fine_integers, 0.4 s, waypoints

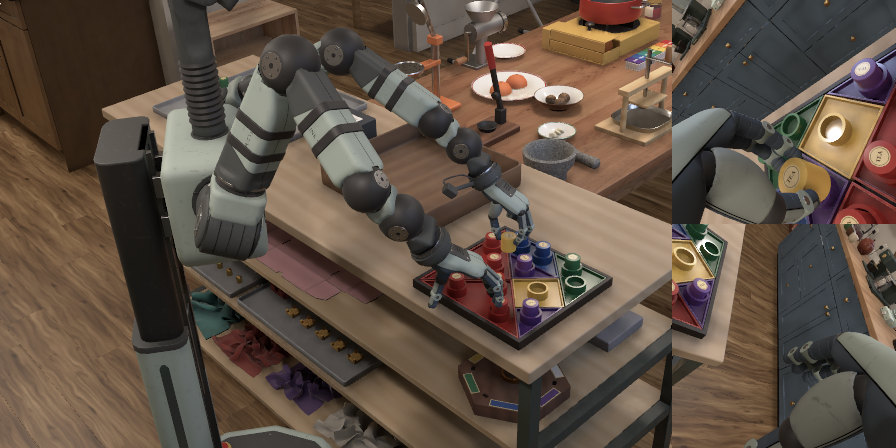R 435 -362 201, -1 1 -100, 100 0 -1, 81, tips 13 -10 103, 18 89 104, 3 90 105, -11 90 102. L 596 -79 113, 0 -1 -100, -83 56 0, 23, tips 13 -20 104, 20 -56 105, 5 -56 105, -8 -36 47. Base. Camera 173 -1423 1039, 6 85 -53, 99 -12 -9
43461,-36198,20136,-22168,-22148,-6,8060,1257,-1038,10328,1774,8901,10426,332,8964,10527,-1053,8993,10217,59560,-7883,11308,14706,-27677,93,2302,1289,-2043,10428,2009,-5601,10534,488,-5608,10507,-814,-3550,4707,0,0,0

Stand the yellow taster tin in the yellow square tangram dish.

43370,-36049,20247,-22188,-22173,22,8060,1251,-1032,10330,1776,8896,10428,329,8961,10529,-1056,8988,10219,59477,-7792,11413,14702,-27669,146,820,1389,-3478,10050,1891,-4828,10339,482,-4825,10238,-812,-3554,4699,3808,-5710,13
